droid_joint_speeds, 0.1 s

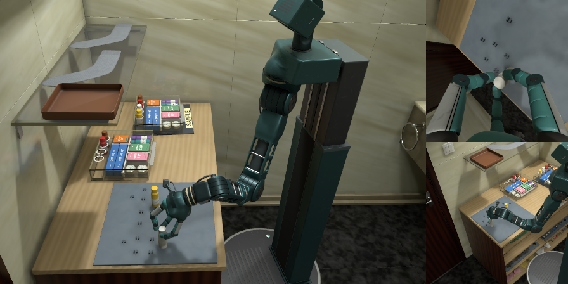R joints -40 17 115 -46 -76 -145, 526 203 96, 50 -6 -87, -86 12 -50, 20, tips 0 -13 150, 18 10 152, -18 10 152. Torso joints 574. Base. Camera 592 1033 1014, -22 -79 -57, -97 24 4

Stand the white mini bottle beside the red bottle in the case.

[0.00, 0.05, 0.05, 0.02, -0.07, -0.07, 0.97, 0.000, 0.000, 0.000, 0.000, 0.000, 0.000, 0.000, 0.000, 0.000, 0.000, 0.000, 0.000, 0.00]
